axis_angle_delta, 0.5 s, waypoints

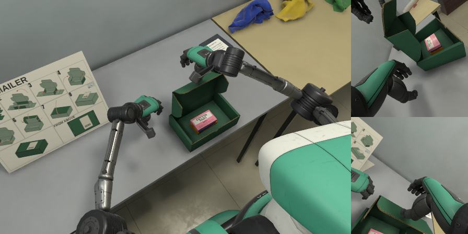R 570 -75 1070, 21 2 -98, 98 6 21, 55, tips 15 12 124, 21 82 125, 4 82 125, -12 82 122, -27 84 109. L 577 79 890, 13 -8 -99, -33 93 -12, 47, tips 15 -16 124, 21 -78 125, 4 -77 125, -12 -78 122, -28 -80 109. Base. Camera 75 293 1777, 44 -28 -85, -51 -86 2

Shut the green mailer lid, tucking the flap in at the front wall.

right position: -3.4 -0.2 -2.6; rotation: -0.04 1.00 -0.01 4.2; thumb: 0.0 0.0 0.0; index: 0.0 -0.1 0.0; middle: 0.0 0.0 0.0; ring: 0.0 0.0 0.0; little: 0.0 0.0 0.1
left position: 0.1 -1.1 -0.3; rotation: 0.00 0.00 -1.00 0.9; gripper: 4.7; thumb: 0.0 0.0 0.0; index: 0.0 0.0 0.0; middle: 0.0 0.0 0.0; ring: 0.0 0.0 0.0; little: 0.0 -0.1 0.0
base: 0.0 0.0 0.0
